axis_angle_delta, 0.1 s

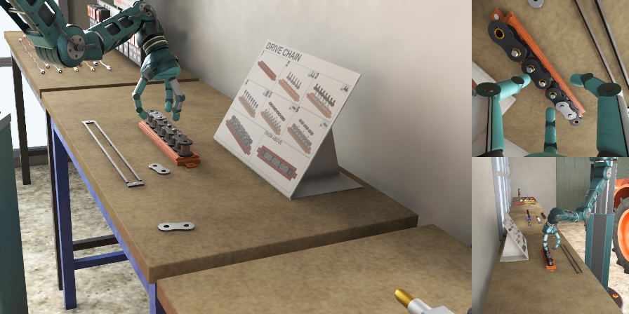R 448 -298 92, 0 -3 -100, 63 77 -3, 77, tips 0 -47 152, 40 23 153, -41 23 152. Base. Camera -1065 -529 551, 94 2 -35, 4 -100 4

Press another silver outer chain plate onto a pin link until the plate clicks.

position: -4.9 -1.4 -0.1; rotation: -0.24 0.08 -0.97 3.0; gripper: 7.7; thumb: 0.0 0.0 0.0; index: -0.1 -0.1 0.0; middle: 0.0 0.0 0.0
base: 0.0 0.0 0.0
